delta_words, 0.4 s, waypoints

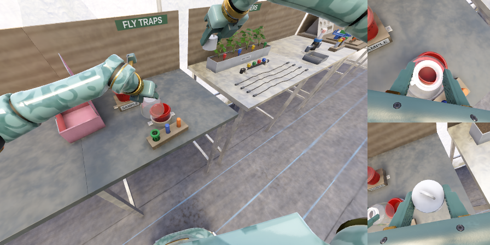R 95 153 531, -28 74 61, 91 0 41, 49. L -139 325 440, 13 76 63, 98 0 -21, 49. Base. Camera 499, 0 74 67, 100 0 0

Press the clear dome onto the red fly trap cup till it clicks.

R right 0 close 8 L right 2 down 7 near 1 close 10 B500500500
